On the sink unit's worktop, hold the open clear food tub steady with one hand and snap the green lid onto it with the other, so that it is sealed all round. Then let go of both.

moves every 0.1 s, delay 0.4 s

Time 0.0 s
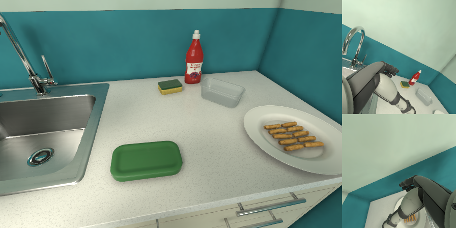C538 R578474304494545589592537487080t513490603i518589604m503590605r489590602l476588586e610481221 L435507308588532535536503407081t513510603i518411604m503411605r489410602l476412586e376562240

hold
Lt500501500i500498500
Lt500507497i500492496m500495498r500498499
Lt500514493i500488493m500490494r500492496l499496497
Lt499517489i500483489m500482488r500488493l499491493
Lt500515488i500484488m500487490r500482488l498485486
Lt500508492m500491493r500487490l499487488
Li500493493m500494495l499491491
R500500500 Lt500501498i500497496m500496497r500497496
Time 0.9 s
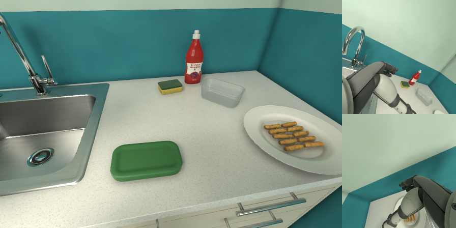C538 R578474304494545589592537487080t513490603i518589604m503590605r489590602l476588586e610481221 L435507308588532535536503407081t513519599i518405601m503404602r489405600l476411585e376562240

L500500500t500501500i500501500m500499500r500501500
R500504503 L503503502500500502500t500497503i500507505m500505504r500505504l501502502
R499510507500499499500 L507508504499501504500t500496504i500505504r500504504
R498521514501497497500 L516517509497502508500i500504504m500505504r500504504
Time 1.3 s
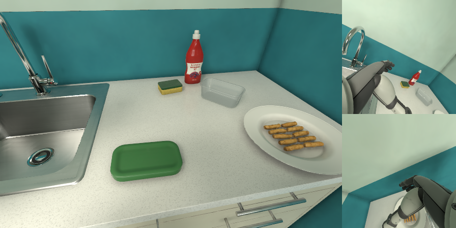C538 R578474304494545589592537487080t513490603i518589604m503590605r489590602l476588586e610481221 L435507308588532535536503407081t513530590i518390591m503391592r489390589l475398574e376562240

R498533522502495495500 L524527513496502513500t500497502i500502502
R498542528502494494500 L531534516496503516500t500498501
R497546530502493494500 L535538517495503518500t500500499i500502501
R496547531501492494500 L537540517495503518500t500497502i500504502m500502501
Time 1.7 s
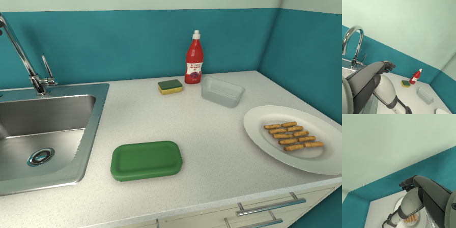C538 R578477306494545589592536488080t513490603i518589604m503590605r489590602l476588586e611481222 L437509309587536534535503406081t513528592i518395594m503394595r489394592l476401577e376562241

R496547531501492494500 L538540515495503518500t500499501i500500499m500501500
R497547531501492494500 L538541511495503518500t500498501i500501500m500501500
R497547531501491493500 L537542507495503518500t500495503i500503502m500502501
R496547531500490493500 L537543500495503518500t500491505i500506503m500503501
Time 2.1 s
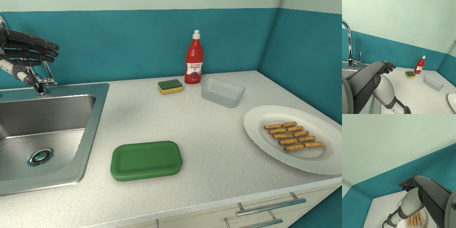C538 R577495317490543590596528498080t513490603i518589604m503590605r489590602l476588586e616487229 L450525315577558527530505405081t513526593i518397596m503396596r489396593l476401577e378560248

R496547531500490493500 L536543493495503518500
R497547532499489494500 L532541487495503517500t500504498i500496498m500498499
R497547532499489494500 L527538483495503516500
R497546532499489494500 L519530483496503512500i500494497m500497499
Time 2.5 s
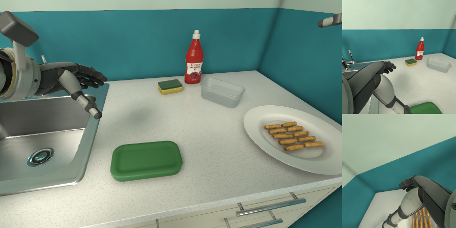C538 R575515331482544588598519510080t513490603i518589604m503590605r489590602l476588586e619493239 L465543319560578519524505403081t513522596i517400597m503398597r489396593l476401577e386561261

R496546531498488494500 L512519487498502508500
R497546531497487494500 L505510492499501505500
R497546532497487494500 L502503497499500502500
R497545531497487494500
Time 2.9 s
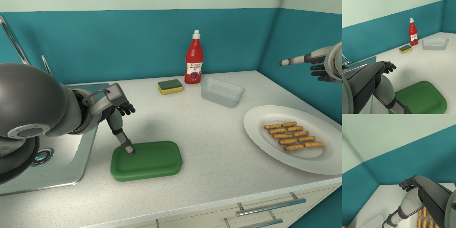C538 R573538346472547583596509527080t513490603i518589604m503590605r489590602l476588586e621502253 L478562312539592510519503402081t513523596i518398596m503397597r489396593l476401577e398564273

R497542530496488494500 L500500501
R498532524497490496500
R498521516498493498500
R499511508499496499500
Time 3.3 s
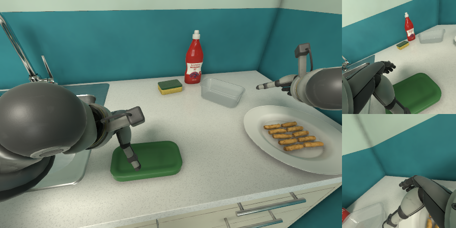C538 R571558359461554575589502545080t513490603i518589604m503590605r489590602l476588586e618506264 L479564310535593509518503402081t512524595i518397595m503397597r489396593l476401577e400564274

hold
R500500501
hold
hold
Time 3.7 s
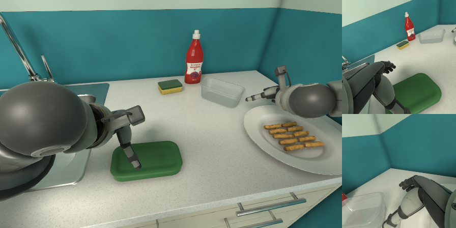C538 R570568366456558568584500554080t513490603i518589604m503590605r489590602l476588586e616507271 L479564310535593509518503402081t512524595i518397595m503397597r489396593l476401577e400564274

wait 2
R498502503 L501504500
R494505506 L503510501
R488510510 L505518502
R484513513 L507524502
R483514514 L507526502
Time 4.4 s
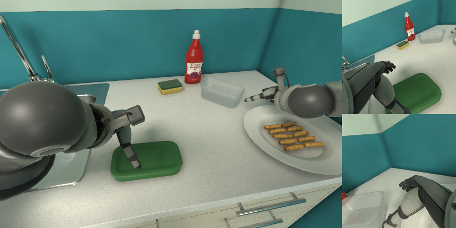C538 R570569366456558568584500555080t513490603i518589604m503590605r489590602l476588586e615507272 L479564310535593509518503402081t512524595i518397595m503397597r489396593l476401577e400564274

R483512513 L506525502
R486509511 L504522501
R500497498 L498499500500500500500
L498499500
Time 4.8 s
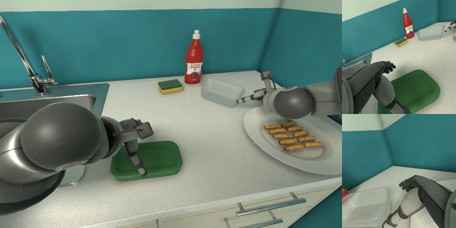C538 R565573371456559568584500554080t513490603i518589604m503590605r489590602l476588586e610507279 L482573311535593509518502402081t512524595i518397595m503397597r489396593l476401577e401568272

hold
R499499501
L499500501
L499501502
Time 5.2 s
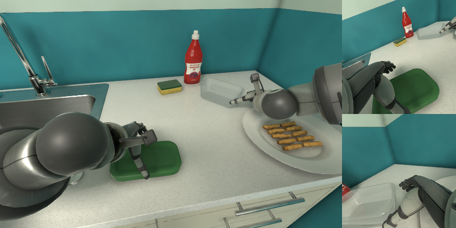C538 R563575373456559568584500554080t513490603i518589604m503590605r489590602l476588586e605507285 L482574312534593510518504402081t512524595i518397595m503397597r489396593l476401577e400570272

Le497494501
Le495490502
Le494488502
hold
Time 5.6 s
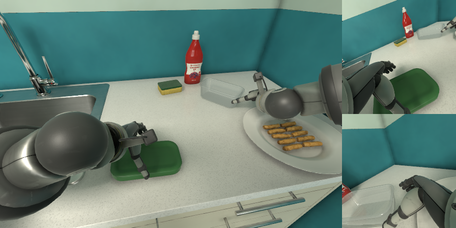C538 R563574373456558568584500554080t513490603i518589604m503590605r489590602l476588586e607507284 L482574312534593510518504402081t512524595i518397595m503397597r489396593l476401577e401570272

hold
L499502501
hold
hold
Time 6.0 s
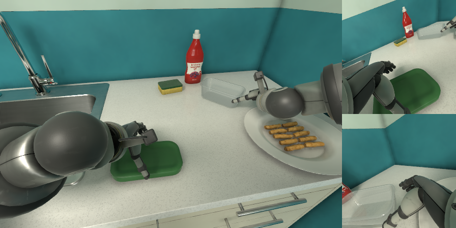C538 R563574372456558568584500554080t513490603i518589604m503590605r489590602l476588586e607507283 L482574312534593510518504402081t512524595i518397595m503397597r489396593l476401577e399567272

L500500500e496490502
Le491479503
L500500500e489473504
Le490472503
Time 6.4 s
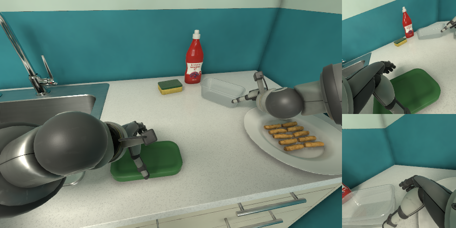C538 R563574373456558568584500554080t513490603i518589604m503590605r489590602l476588586e607507283 L482574312534593510518504402081t512524595i518397595m503397597r489396593l476401577e399567272

Le493477502
hold
hold
R498503502 L501505500
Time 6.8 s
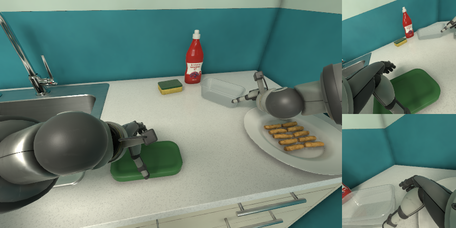C538 R563574372456558568584500554080t513490603i518589604m503590605r489590602l476588586e607507283 L482574312534593510518504402081t512524595i518397595m503397597r489396593l476401577e395556274

R495505503 L502510499
R492506505 L503515499499500499500
R491506507 L502517499
R492505506 L501515499
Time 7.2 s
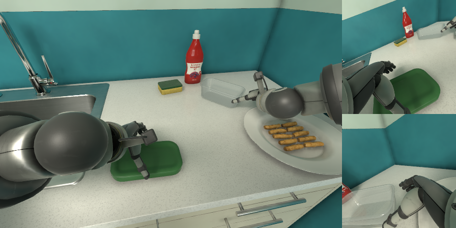C538 R563575373456558568584500555080t513490603i518589604m503590605r489590602l476588586e607507283 L483575312534593510518504402081t512524595i518397595m503397597r489396593l476401577e394554274

R495504504 L500510500
R497501502
L500502500
R500501500 Le500496501
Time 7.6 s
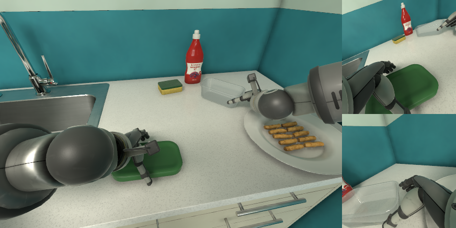C538 R560577375456559568584500554080t513490603i518589604m503590605r489590602l476588586e604507286 L483580311535593509518503402081t512524595i518397595m503397597r489396593l476401577e395557273

hold
Ll499499499
hold
R500500500
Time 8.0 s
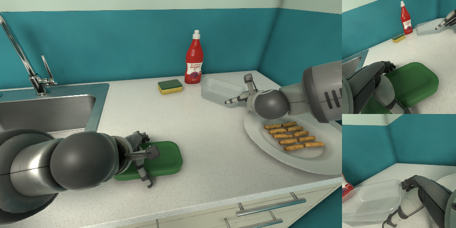C538 R558577376456558568584500554080t513490603i518589604m503590605r489590602l476588586e603507288 L483582311535593509518503402081t512524595i518397595m503397597r489396593l476400576e395559272

Ll500499499
Rt500502501i500498501m500498500r500498500l500499501 Lt500498501i500501501m500501501r500503502l501502502
Rt500505501i500495501m500495500r500495500l500496502 Lt500495503i500505503m500505503r500506504l501505504
Rt500508501i500492501m500492500r500492500l500494503
Ri500490500m500490500r500490500l500493504 Li500505503m500505503r500506503l500500499
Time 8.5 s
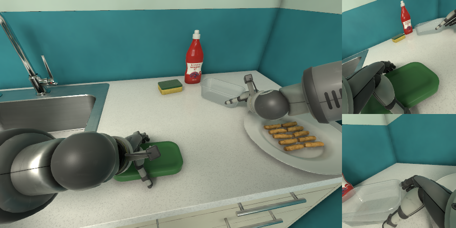C538 R559577376456558568584500554080t513490603i518589604m503590605r489590602l476588586e603508288 L484582311535593509518503402081t512524595i518397595m503397597r489396593l476400576e395558272

Rt500505500i500495500m500495500r500495500 Li500503503m500504503r500505503l499498498
Rt500505500i500496500m500495500r500495500l500499500 Lt500504498i500503502m500504503r500505503
Rt500503500i500499500m500499500l501498501 Li500504503m500504503r500504503l500498499
Rt500509501i500495500m500497500 Li500506504m500505503r500505503
